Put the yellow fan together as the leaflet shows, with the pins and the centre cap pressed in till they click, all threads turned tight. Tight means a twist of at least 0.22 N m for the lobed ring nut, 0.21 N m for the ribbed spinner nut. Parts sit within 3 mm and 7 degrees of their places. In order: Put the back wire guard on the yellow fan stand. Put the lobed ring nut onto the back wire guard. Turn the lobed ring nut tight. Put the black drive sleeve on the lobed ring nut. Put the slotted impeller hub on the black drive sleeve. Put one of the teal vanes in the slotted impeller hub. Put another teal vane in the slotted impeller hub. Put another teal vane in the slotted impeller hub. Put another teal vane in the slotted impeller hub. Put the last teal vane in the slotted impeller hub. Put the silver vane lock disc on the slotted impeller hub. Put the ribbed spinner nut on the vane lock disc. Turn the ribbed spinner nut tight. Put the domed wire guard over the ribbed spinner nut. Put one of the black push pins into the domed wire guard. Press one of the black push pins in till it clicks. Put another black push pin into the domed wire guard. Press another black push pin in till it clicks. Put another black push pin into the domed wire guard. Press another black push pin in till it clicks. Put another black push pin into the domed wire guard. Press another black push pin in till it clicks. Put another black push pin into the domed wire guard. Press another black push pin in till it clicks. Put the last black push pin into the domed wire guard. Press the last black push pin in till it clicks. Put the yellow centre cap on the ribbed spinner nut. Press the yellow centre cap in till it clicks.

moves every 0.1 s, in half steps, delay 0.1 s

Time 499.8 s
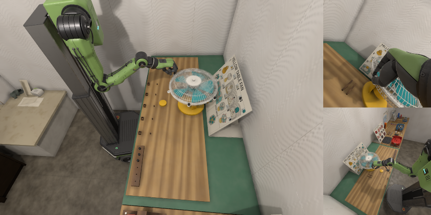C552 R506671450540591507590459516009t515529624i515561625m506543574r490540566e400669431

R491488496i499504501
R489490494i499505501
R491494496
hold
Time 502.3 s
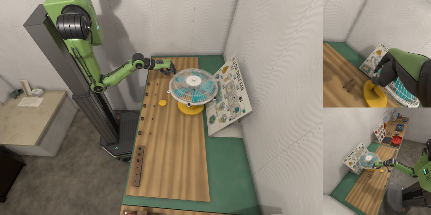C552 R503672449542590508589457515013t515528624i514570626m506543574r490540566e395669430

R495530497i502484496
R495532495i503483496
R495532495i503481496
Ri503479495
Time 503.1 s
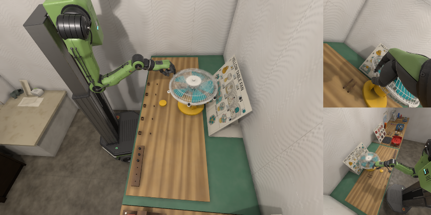C552 R502673449544590508588455515014t515528624i514572626m506543574r490540566e394669430

R497524494i504473493
R497516496i504472492
R499512496i504472492
R499510494i504476492
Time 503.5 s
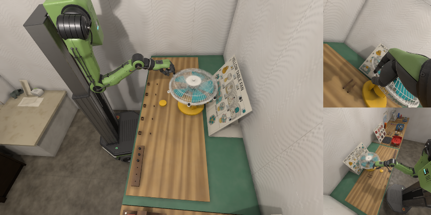C552 R502672449543590508589456515008t515528624i516560624m506543574r490540566e395669430

R503502495i500497499
R502492500i497516505
Ri497520506
Ri498515504
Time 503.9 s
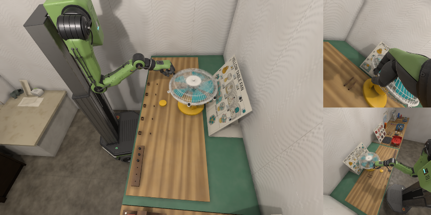C552 R502673449540591507590459515005t515528624i517553622m506543574r490540566e396669429

Ri499508502
R502500498i499507502
hold
Ri498507502
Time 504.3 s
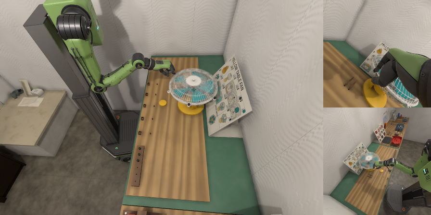C552 R502672449540591507590459515009t515528624i516561624m506543574r490540566e396669429

Ri498507501
Ri498508501
hold
R502496500i498508501
R502490500i498509502
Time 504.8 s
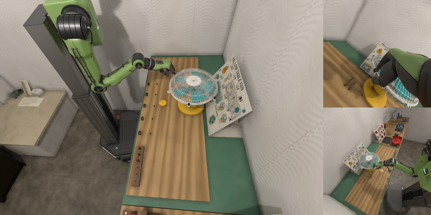C552 R502672449540591507590460515010t515528624i515562625m506543574r490540566e396669429

R504484501
R506484501i500501500
R506488501i501496499
R504492501i501495499
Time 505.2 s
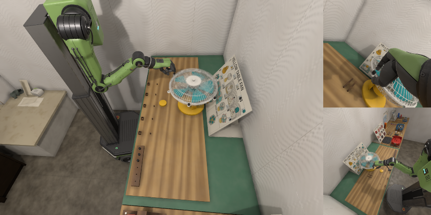C552 R502670449540591507590459515014t515528624i514570627m506543574r490540566e398669430

hold
R500498500
hold
hold
R500508502
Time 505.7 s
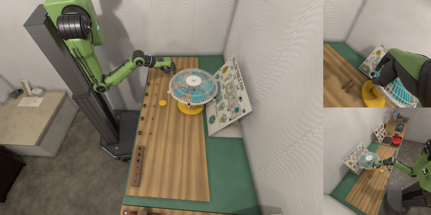C552 R503668449540591507590459515011t515528624i515565626m506543574r490540566e399669430

R502516502
R502518502
R500514500
R498516500
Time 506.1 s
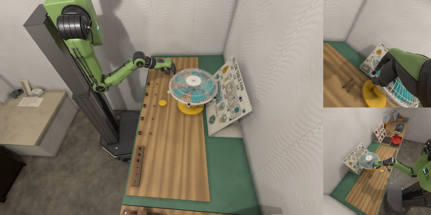C552 R504671449540591507590459515011t515528624i515565626m506543574r490540566e398669430

R496516501
R494518499
R496524499i500497499
R498530498i501495499
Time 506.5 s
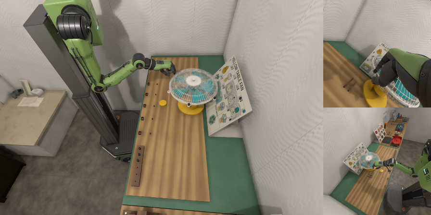C552 R503673449541591507590458515013t515528624i515569626m506543574r490540566e396669429

R498532498i501492499
R498534498i501490499
R500534498i501488498
R502534498i502485498
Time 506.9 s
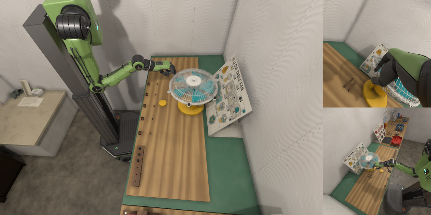C552 R502674449544590508588456515015t515528624i514573626m506543574r490540566e394669429

R502532498i502484497
R504524497i503482497
R506516499i503481497
R506508499i503480496
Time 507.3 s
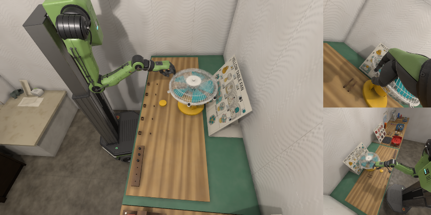C552 R502674449544590508588455515015t515528624i514572626m506543574r490540566e394669429

R504502499i503481496
R502496500i502483496
R500488500i502485496
R500482498i501490497
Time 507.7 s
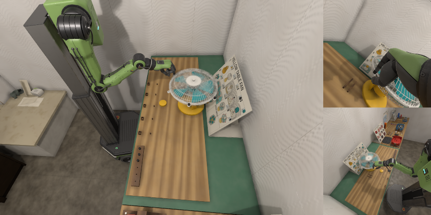C552 R503672449542591507589458515010t515528624i516563625m506543574r490540566e397669430

R500478498i499504501
R500484500i498512503
Ri498513503
hold
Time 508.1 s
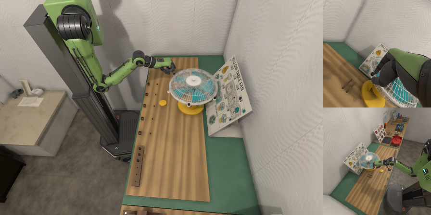C552 R503669449540591507590459515005t515528624i517553623m506543574r490540566e399669430

hold
R484502491501502496500i500502500
R466508480502504491500i500502500
R448520461500504490500
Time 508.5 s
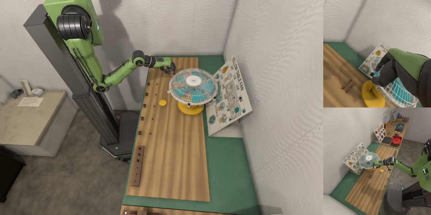C552 R502669448541591507590459515010t515528624i515564625m506543574r490540566e397669429

R441532444496502489500
R446542429490494488500
R457552423484488491500
R470558416480480493500
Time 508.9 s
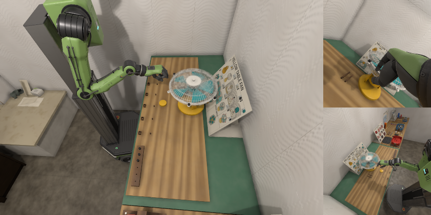C552 R491674437548587504586452516011t515528624i515565625m506543574r490540566e380665410

R480558414479476498500
R484556415482476501500
R484554414484476503500
R483550412487476507500
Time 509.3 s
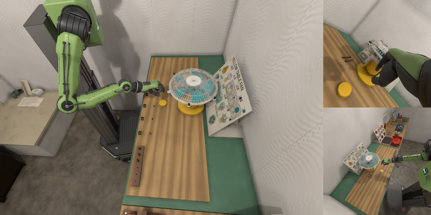C552 R486687419550587501581453536011t515528624i515565625m506543574r490540566e377649376

R483546408489476508500
R480544406492478510500
R478538404494482513500
R476532403497484515500
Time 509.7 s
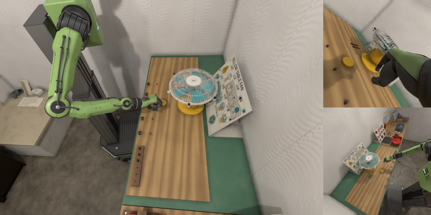C552 R482696402546589502575460552011t515528624i515565625m506543574r490540566e384629356

R473528401499488516500
R471524402501492516500
R469518402501494518500
R467514402501498518500
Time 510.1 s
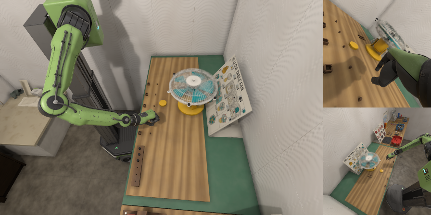C552 R476703378534594506573470561011t515528624i515565625m506543574r490540566e392615348

R466510403501502518500
R462508403501506518500
R462504403503508516500
R460502404503512514500
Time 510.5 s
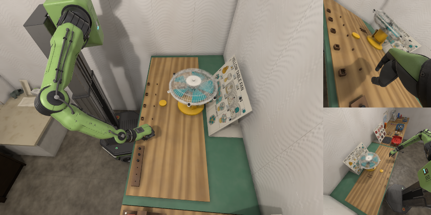C552 R469706359523597507576478561011t515528624i515565625m506543574r490540566e397607345

R456502406501516514500
R457504412500520512500
R459506424500522508500
R468508447499518504500
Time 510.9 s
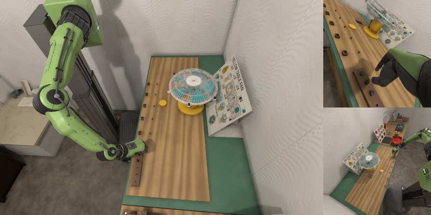C552 R459706337513599507585486550011t515528624i515565625m506543574r490540566e397606344

R480508469498512502500
R491506485498508500500
hold
R500500500500500500500
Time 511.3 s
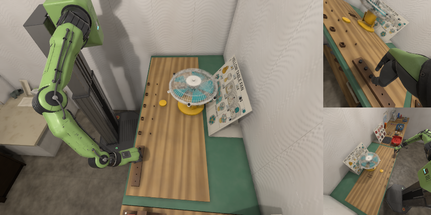C552 R454708329511599505590488542011t515528624i515565625m506543574r490540566e395608345

hold
hold
R501506504500504500500
R503512507500508500500
R503518507500514500500
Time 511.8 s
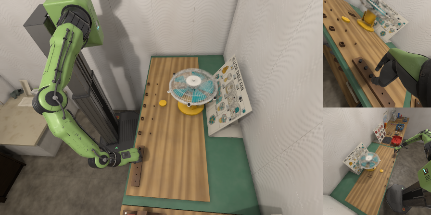C552 R454708328511599505591488540011t515528624i515565625m506543574r490540566e395609345

R503520506500516500500
R501522504500518500500
R500520502500516500500
R500516502500512500500
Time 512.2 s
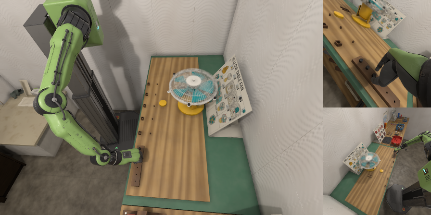C552 R454712330512599504594488532011t515528624i515565625m506543574r490540566e392612346

R500510500500508500500
R500504500500504500500
Rt500500501
hold
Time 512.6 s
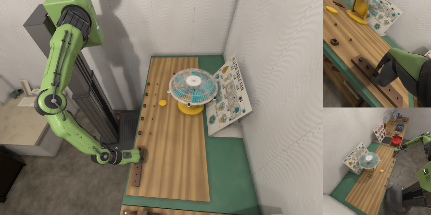C552 R454715330512599503596488524011t515529624i515565625m506543574r490540566e391614347

hold
Rt500505500i500496500
R500504500
Rt500505500i500496500
Rt500506500i500495500
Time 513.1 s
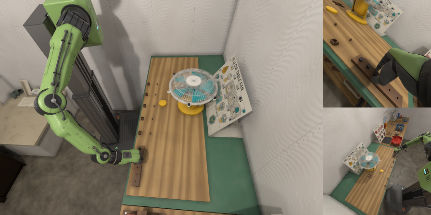C552 R454714330512599503596488524008t515530625i516562625m506543574r490540566e391614347

hold
Rt500507499i500499500
Rt500509499i500501500
hold
Rt500510499
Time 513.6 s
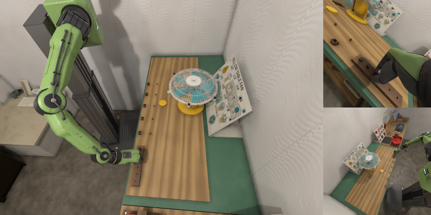C552 R454714330511599503597488523006t515531626i515561626m506543574r490540566e391614347

Rt500511499
Rt500508498i500497499
Rt500512496i501492498m500500499r500501499
Rt501518494i502487496m500500497r500500497
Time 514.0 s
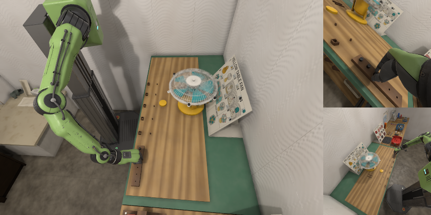C552 R454714330511599502597489523005t515533627i515561626m506543574r490540566e391613347

Rt502524491i503482493
R502502502t501519493i502486495m500500497r500500497
R502498500502494498500t501514495i502488496m500500497r500500497
R500490500500488498500t501514495i502487495m500500497r500500497
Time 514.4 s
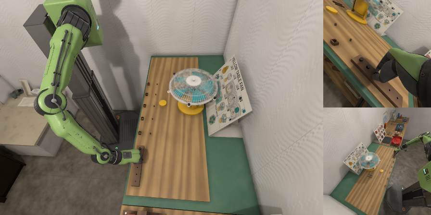C552 R455714330511599503596488524000t515537625i516559625m506544571r490540563e391614347

R500482502500484500500t501515495i502485495m500500497r500500497
R500478502500482500500t502516494i503484494m500500497r500500497
R500476500500482500500t502517494i503483494m500500497r500501497
R500480498500484500500
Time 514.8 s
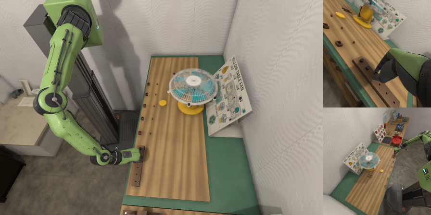C552 R455711330512599504593488535000t515537625i516559625m507544567r490540559e393611346

R500484500500488500500t502518494i503483493m500500497r500501498
R500490502500492500500
hold
Rm500501498r500501499
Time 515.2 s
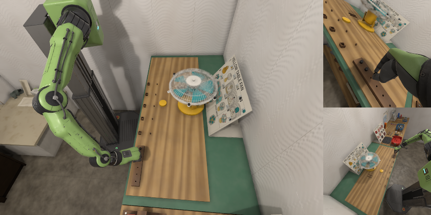C552 R455708330511599505590488542000t515537625i517558625m507544564r490541557e395608345

hold
Rt503516495i501486495r500502499
R505496493498500500500t503509498i500493498
R517490483492502501500
